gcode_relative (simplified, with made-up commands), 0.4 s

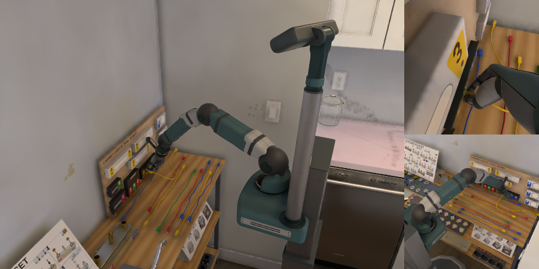R 748 -165 904, 47 49 -73, -1 -83 -56, 0, tips 15 36 123, 16 58 125, 6 45 63. Camera -151 1131 1940, 36 -81 -47, -91 -41 0

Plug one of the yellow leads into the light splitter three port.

G91 G1 X5.2 Y1.2 Z0.1
M100 (thumb) -2.1 -0.5 -0.3
